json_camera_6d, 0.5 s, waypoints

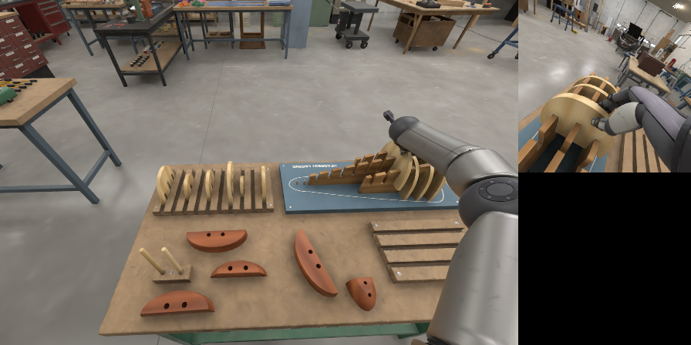R 483 -64 686, 12 34 93, 99 -7 -10, 7, tips 14 29 105, 21 48 106, 6 48 106, -8 36 46. Base. Camera 648, 0 -69 -72
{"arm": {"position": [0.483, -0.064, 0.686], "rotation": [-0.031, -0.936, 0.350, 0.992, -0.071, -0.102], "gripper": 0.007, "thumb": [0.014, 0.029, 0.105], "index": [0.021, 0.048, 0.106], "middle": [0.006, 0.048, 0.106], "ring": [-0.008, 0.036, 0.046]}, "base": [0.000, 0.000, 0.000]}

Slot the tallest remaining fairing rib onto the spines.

{"arm": {"position": [0.483, -0.034, 0.718], "rotation": [-0.044, -0.935, 0.352, 0.988, -0.093, -0.124], "gripper": 0.000, "thumb": [0.015, 0.046, 0.098], "index": [0.018, 0.038, 0.103], "middle": [0.005, 0.041, 0.102], "ring": [-0.008, 0.036, 0.046]}, "base": [0.000, 0.000, 0.000]}
